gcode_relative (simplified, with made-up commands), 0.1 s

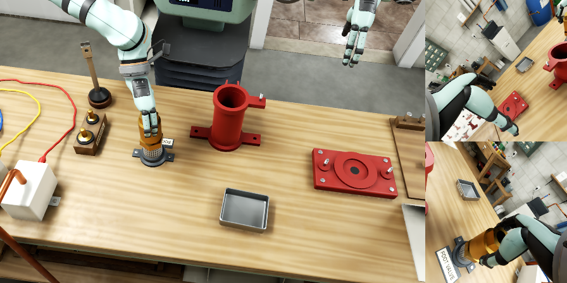R 549 -47 145, 0 0 -100, 92 39 0, 56, tips 12 5 105, 19 74 105, 3 73 106. L 386 366 310, 0 0 -100, -100 0 0, 81, tips 13 10 103, 18 -89 104, 3 -89 105. Base. Camera 1055 132 803, -59 -3 -81, -14 99 7

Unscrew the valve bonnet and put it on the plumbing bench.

T1 G91 G1 X0.0 Y0.0 Z0.0 A0.0 B0.1 C-11.7 S56.8
T1 M100 (middle) 1.0 -1.0 -0.1
